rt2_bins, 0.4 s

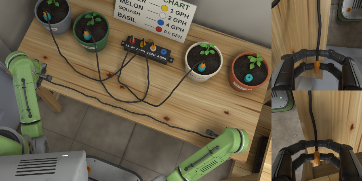R 418 -434 843, 14 -9 -99, 98 -10 15, 0, tips 19 -9 130, 18 7 129, -18 12 128, -18 -12 129. L 411 379 844, 15 8 -98, -99 0 -15, 0, tips 19 9 129, 18 -7 129, -18 -11 128, -18 13 129. Base. Camera 102 -175 2226, 27 10 -96, 36 -93 0

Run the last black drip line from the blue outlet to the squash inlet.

0 132 131 149 127 120 124 255 128 128 128 128 128 128 128 128 128 128 128 128 134 127 170 132 118 128 255 128 128 128 128 128 128 128 128 128 128 128 128 128 128 128
